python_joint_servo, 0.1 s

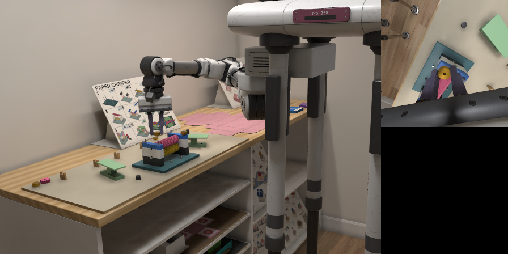R joints 51 98 -74 128 -74 97 -54, 590 89 1013, -1 0 -100, 73 68 0, 23. Torso joints 642. Base. Camera -369 1233 1381, 56 -79 -23, -82 -57 -4
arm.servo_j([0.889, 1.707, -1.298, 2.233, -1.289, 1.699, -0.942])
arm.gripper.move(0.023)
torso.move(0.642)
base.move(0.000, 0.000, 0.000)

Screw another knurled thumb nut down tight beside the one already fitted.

arm.servo_j([1.014, 1.709, -1.304, 2.201, -1.295, 1.704, -1.485])
arm.gripper.move(0.000)
